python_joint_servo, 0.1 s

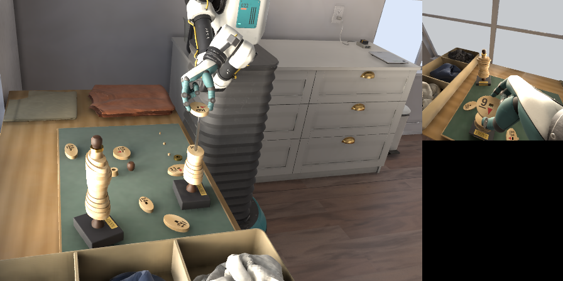R joints 39 0 94 -38 -100 84, 573 -339 317, 50 -1 -87, -2 -100 0, 34, tips 14 9 124, 14 71 125, 6 45 63, -10 43 55, -22 42 50. Torso joints 382. Base. Camera 1643 -705 822, -82 32 -47, 31 95 11
arm.servo_j([0.684, 0.000, 1.636, -0.667, -1.746, 1.461])
arm.gripper.move(0.034)
arm.move_thumb(0.014, 0.009, 0.124)
arm.move_index(0.014, 0.071, 0.125)
arm.move_middle(0.006, 0.045, 0.063)
arm.move_ring(-0.010, 0.043, 0.055)
arm.move_little(-0.022, 0.042, 0.050)
torso.move(0.382)
base.move(0.000, 0.000, 0.000)

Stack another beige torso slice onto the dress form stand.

arm.servo_j([0.715, -0.001, 1.570, -0.664, -1.716, 1.485])
arm.gripper.move(0.019)
arm.move_thumb(0.015, 0.037, 0.120)
arm.move_index(0.018, 0.045, 0.117)
arm.move_ring(-0.010, 0.043, 0.056)
arm.move_little(-0.021, 0.041, 0.051)
